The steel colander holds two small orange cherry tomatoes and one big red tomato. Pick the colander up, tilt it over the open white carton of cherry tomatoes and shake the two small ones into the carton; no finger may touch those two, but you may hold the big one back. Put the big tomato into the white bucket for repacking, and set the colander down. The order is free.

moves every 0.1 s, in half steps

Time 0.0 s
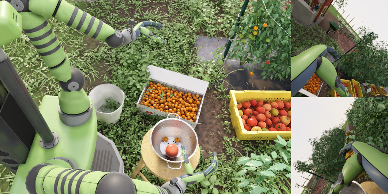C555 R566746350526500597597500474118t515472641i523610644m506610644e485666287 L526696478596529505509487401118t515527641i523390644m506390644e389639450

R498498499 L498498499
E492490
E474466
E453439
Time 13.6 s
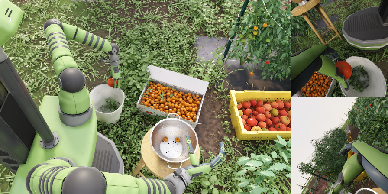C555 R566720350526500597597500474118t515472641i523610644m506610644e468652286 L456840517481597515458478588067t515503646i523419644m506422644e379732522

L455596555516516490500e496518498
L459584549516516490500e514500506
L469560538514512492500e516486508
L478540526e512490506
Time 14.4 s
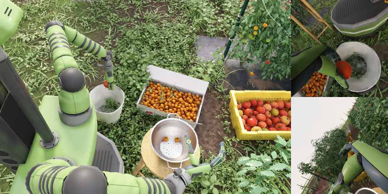C555 R566720350526500597597500474118t515472641i523610644m506610644e468652286 L447859529490596527467471590068t515504644i523419644m506422644e381734523

hold
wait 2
L498506496e504498502
L496518492e514500506
L490538484e530500512
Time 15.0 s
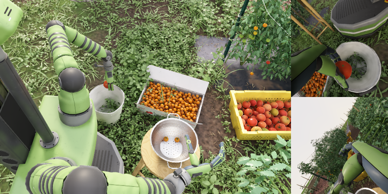C555 R566720350526500597597500474118t515472641i523610644m506610644e468652286 L447861528490596527467471590068t515503644i523419644m506422644e382734523

L486558476e536508513
L482580470e530532510
L478598468
L480610472
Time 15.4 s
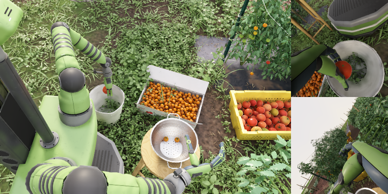C555 R566720350526500597597500474118t515472641i523610644m506610644e468652286 L444874524489596527467471590068t515503644i523419644m506422644e387739525

L486614478
L492616484e516600486
L496616492e516606480
L498618496e518608474
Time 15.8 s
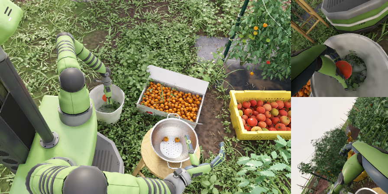C555 R566720350526500597597500474118t515472641i523610644m506610644e468652286 L442896521489596527467471590068t515503644i523419644m506422644e391757523

L498618498e524606470
L500618498e527604464
L500616500e527606456
L500612500
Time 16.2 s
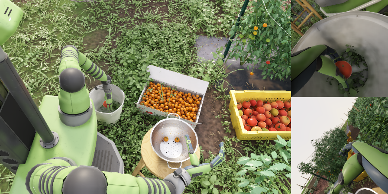C555 R566720350526500597597500474118t515472641i523610644m506610644e468652286 L442918521489596527467471590068t515503644i523419644m506422644e395777517

L500604498
L500586500
L500570500
L498556500
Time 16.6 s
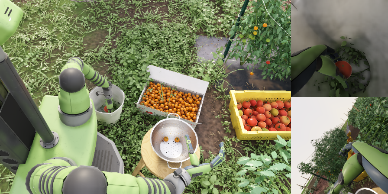C555 R566720350526500597597500474118t515472641i523610644m506610644e468652286 L442935521489596527467471590068t515503644i523419644m506422644e402792508

L500548498
L500540500
L500530500t499495501i499506499m500503499
L500518500t500498501i500502500m500501500
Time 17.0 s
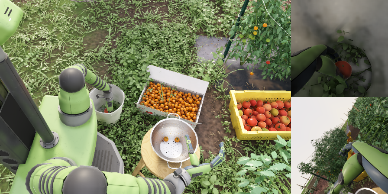C555 R566720350526500597597500474118t515472641i523610644m506610644e468652286 L442943521489596527467471590068t515503644i523419644m506422644e407800503

Lt500501500i500499500m500499500
Li500499500m500499500
Lt500502500i500498500m500498500
Lt500502499i500498500m500498500
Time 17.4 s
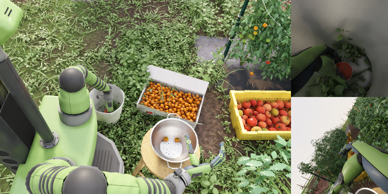C555 R566720350526500597597500474118t515472641i523610644m506610644e468652286 L442944521489596527467471590071t515505644i523417644m506420645e407801502

Lt500505499i500494500m500493500
Lt500508501i500489500m500485499
Lt501503501i500490500
Lt500505500
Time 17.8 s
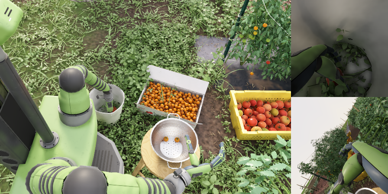C555 R566720350526500597597500474118t515472641i523610644m506610644e468652286 L442944521489596527467471590089t515511645i523407644m506407644e407801502

Lt500504500
hold
hold
Lt500500501
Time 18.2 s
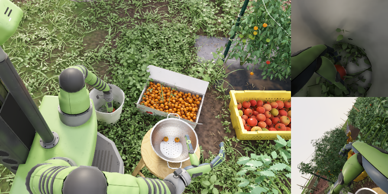C555 R566720350526500597597500474118t515472641i523610644m506610644e468652286 L442944521489596527467471590095t515515645i523405644m506405644e407801502

hold
hold
hold
hold
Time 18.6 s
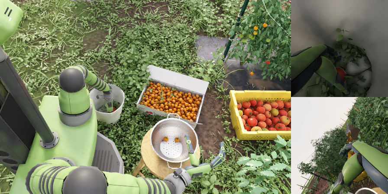C555 R566720350526500597597500474118t515472641i523610644m506610644e468652286 L442944521489596527467471590094t515514646i523405644m506405644e407801502

hold
hold
hold
L500486500
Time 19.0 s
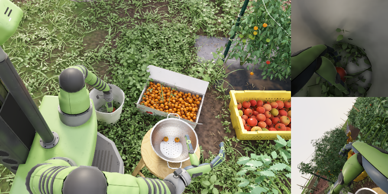C555 R566720350526500597597500474118t515472641i523610644m506610644e468652286 L442944521489596527467471590094t515514646i523405644m506405644e407801502

L502472500
L500446502e477444544
L500424502e471422558
L498398502500502498500
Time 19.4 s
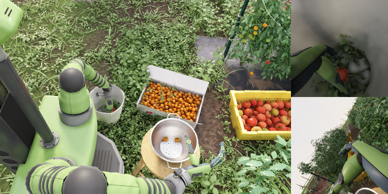C555 R566720350526500597597500474118t515472641i523610644m506610644e468652286 L442934521490596528467470590094t515514646i523405644m506405644e404793508

L498382498
L498372498500502500500
L498370498e477378554
L500370498500502500500e479382544
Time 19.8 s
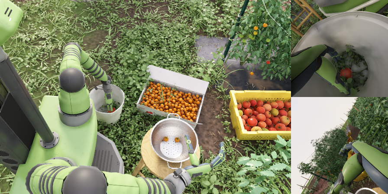C555 R566720350526500597597500474118t515472641i523610644m506610644e468652286 L442912521490595528468470590094t515514646i523405644m506405644e399771520

L498372500498502500500e476384534
L500372500e480384528
L500372500498502500500e484384522
L502370498e480386514
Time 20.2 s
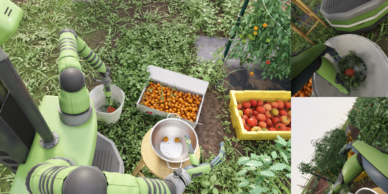C555 R566720350526500597597500474118t515472641i523610644m506610644e468652286 L442889521491596528469471590094t515514646i523405644m506405644e395750526

L504372496498504500500t500500499m500501500e482390508
L512374488494504500500e482398504
L522376482490504500500t500498498i500501500m500502500e488410498
L536380473484502500500t500497501i500502500m500501500e492424496
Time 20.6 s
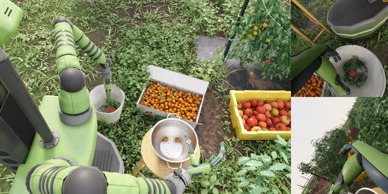C555 R566720350526500597597500474118t515472641i523610644m506610644e468652286 L445866518491597524471474592091t515512645i523405644m506406644e392730527

L546386465480502500500t500491503i499506500m500503500e498440496
L557396457474502500500t500500499i500502500m500502500e504460498
L565404451472504500500t500497501i500502500m500502500e516476502
L573412447468504502500t500487501i500509499m500506499e522492506
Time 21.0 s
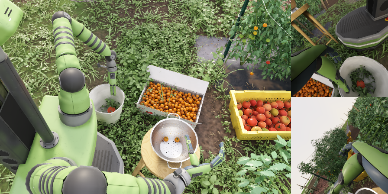C555 R566720350526500597597500474118t515472641i523610644m506610644e468652286 L455848510491599509473489596085t515509646i523409644m506408644e392721526

L577416445468504502500t500498498i500502500m500503500e526502508
L577420443466502500500e534510510
L577420441466502500500i500498500m500500501e536512509
L577422441468502500500t500501499e540514509
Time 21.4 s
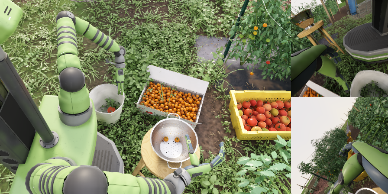C555 R566720350526500597597500474118t515472641i523610644m506610644e468651286 L470833499490599489475508596081t515508644i523412644m506411644e398721528

L579424441468502500500t500498500i500502500m500502500e542520509
L579424439468502500500e546522509
L577426437468502500500t500498501i500503500m500502500e552524509
L577428435470504502500t500487503i499511499m500506499e552526507
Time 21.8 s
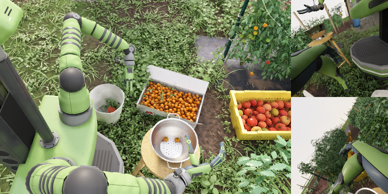C555 R566720350526500597597500474118t515472641i523610644m506610644e468652286 L484820487489595470476527593076t515505644i523415644m506414644e406725530

Re500502500 L577428435470504500500t500499500i500501500m500501500
L579430433472502500500t500494501i500503500m500502500
L579430433472502500500t500504498i501495500m500498500
L579436431472502500500t500503499
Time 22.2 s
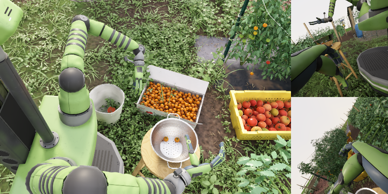C555 R566720350526500597597500474118t515472641i523610644m506610644e468652286 L499807474488588454478543588070t515501645i523417644m506415643e417729531

L579436429472502500500i500497500
L579434429472502500500e570544495
Re500502500 L579436429472502500500
L579438429472502500500
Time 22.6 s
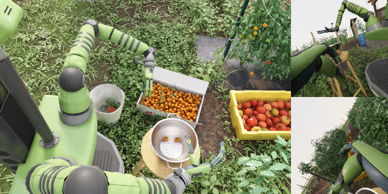C555 R566720350526500597597500474118t515472641i523610644m506610644e468651286 L513795461487579440479557579074t515504644i523415644m506415643e429736531

L579438427474502500500
L579436427474502500500
L579436427474502500500t500499500
L577438427474502500500m500501500
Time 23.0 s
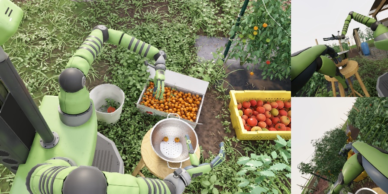C555 R566720350526500597597500474118t515472641i523610644m506610644e468652286 L528783448485568428479569569073t515503644i523415644m506415643e444743528

L577438427474502500500
L579438427472502500500
L579438427472500502500
L571444433476500500500
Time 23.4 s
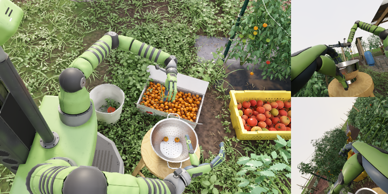C555 R566720350526500597597500474118t515472641i523610644m506610644e468652286 L543772434483554418479580557072t515503644i523415644m506415643e459749522

L561450441480500500500
L543464457484500500500
L528476472490500500500
L514486486494500500500
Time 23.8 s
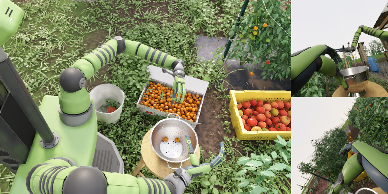C555 R566720350526500597597500474118t515472641i523610644m506610644e468652286 L550766427483547413480584550072t515503644i523415644m506415643e469752516

hold
hold
L498498498
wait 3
L496504490
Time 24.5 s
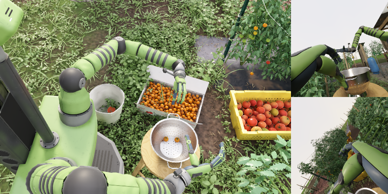C555 R566720350526500597597500474118t515472641i523610644m506610644e468652286 L551765427483546413480585549072t515503644i523415644m506415643e470753516

L494514478i500501500
L489530458
L483542440t500498500i500503500m500502500
L479552426t500494501i500503500
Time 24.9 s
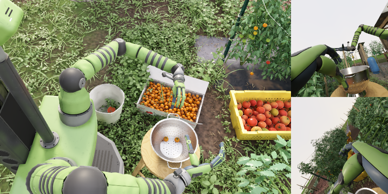C555 R566720350526500597597500474118t515472641i523610644m506610644e468652286 L550770420483546413480585549071t515502645i523416644m506416643e470756515

L479556426t500498500i500502500
L481550434t500497500i500505500m500505500
L483540448t500495500
L487528462i500505500m500505500
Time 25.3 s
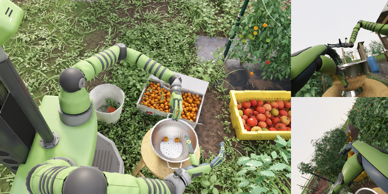C555 R566720350526500597597500474118t515472641i523610644m506610644e468652286 L547779408483546413480585549059t515495646i523422644m506421643e471762512

L490522472t500498500i500504500m500505500
L494512482t500494501i500505500m500503500
Lt499501500i500502500m500502500
hold
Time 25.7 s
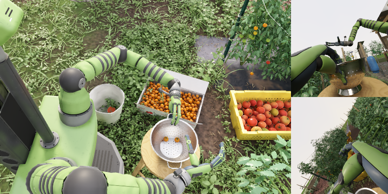C555 R566720350526500597597500474118t515472641i523610644m506610644e468652286 L545782405483546413480585549049t515490646i523427644m506425643e472764510

Lt500498500i500502500m500502500
Lt500496500i500505500m500505500
hold
L498498500t500495500i500505500m501505500
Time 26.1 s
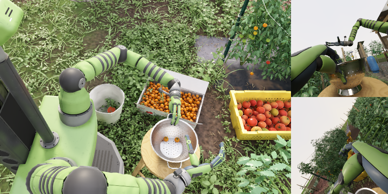C555 R566720350526500597597500474118t515472641i523610644m506610644e468652286 L545782405483546413480585549043t515488646i523431644m506429643e472764510

Lt500495500i500505500m501505500
Lt500495500i500505500m500505500
Lt500495500i500505500m500505500
Lt499500500i500505500m500505500
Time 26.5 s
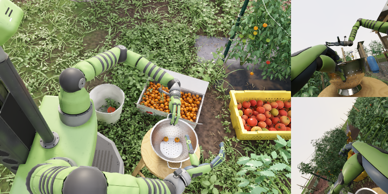C555 R566720350526500597597500474118t515472641i523610644m506610644e468652286 L545782405483546413480585549031t515482647i523437644m506435643e472764511

Lt500501500i500505500m500505500
Li500505500m500505500
Li500505500m500505500
Li500505500m500505500
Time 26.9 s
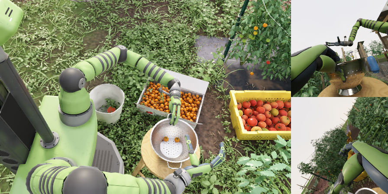C555 R566720350526500597597500474118t515472641i523610644m506610644e468652286 L545782405483546413480585549025t515483647i523443644m506442643e472764511

Li500505500m500505500
Li500505500m500505500
Li500505500m500505500
Li500505500m500505500
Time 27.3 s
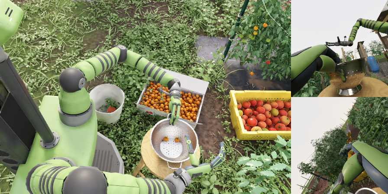C555 R566720350526500597597500474118t515472641i523610644m506610644e468652286 L545782405483546413480585549019t515483647i523449644m506448644e472764511

Li500505500m500505500
Li500500499m500505500
Lt500493501i499505498m500501499
Lt501477500i497513494m499504497
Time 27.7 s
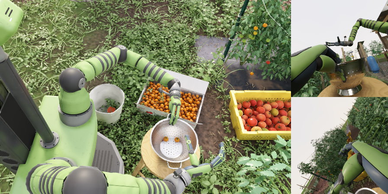C555 R566720350526500597597500474118t515472641i523610644m506610644e468652286 L545782405483546413480585549014t515482647i523451644m506454643e472764510

Lt502463498i495520490m499508495
Lt502461496i495522488m499509495
Lt504461495i497524487m500510494
Lt504464495
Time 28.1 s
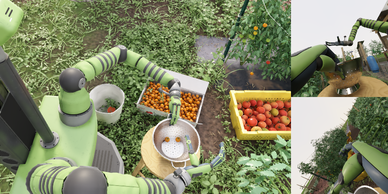C555 R566720350526500597597500474118t515472641i523610644m506610644e468652286 L545783405483547413480584549007t514475648i520453643m505455642e472764511

Lm500510495
Li497523488
hold
hold
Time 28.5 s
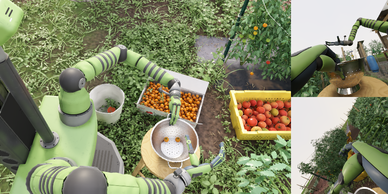C555 R566720350526500597597500474118t515472641i523610644m506610644e468652286 L545782405483547413480584550006t514476647i521453643m506455643e472764511

hold
hold
hold
L498494500
